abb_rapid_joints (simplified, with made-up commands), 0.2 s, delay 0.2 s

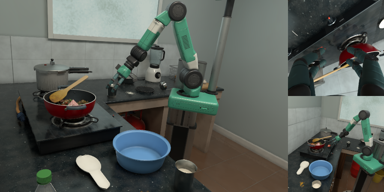R joints 70 17 134 -52 -11 -28, 257 -433 220, 33 -49 -81, 94 28 22, 56, tips 18 -36 147, 18 36 147, -18 36 147, -18 -36 147. Torso joints 838. Camera 1416 -43 590, -94 -16 -31, -20 97 11
MoveAbsJ [69.9,17.5,133.6,-52.0,-10.5,-28.4], v10, fine, tool0;
g_MoveTo 56.0;
Set_thumb [18.4,-35.6,146.8];
Set_index [18.4,36.4,146.6];
Set_middle [-18.4,36.1,146.8];
Set_ring [-18.4,-35.9,146.7];
Set_torso [837.6];

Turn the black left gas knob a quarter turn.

MoveAbsJ [85.9,31.0,130.2,-92.0,-35.1,-12.6], v800, fine, tool0;
g_MoveTo 55.8;
Set_thumb [18.4,-35.7,146.8];
Set_index [18.4,36.9,146.8];
Set_middle [-18.4,36.0,146.9];
Set_ring [-18.4,-36.6,146.2];
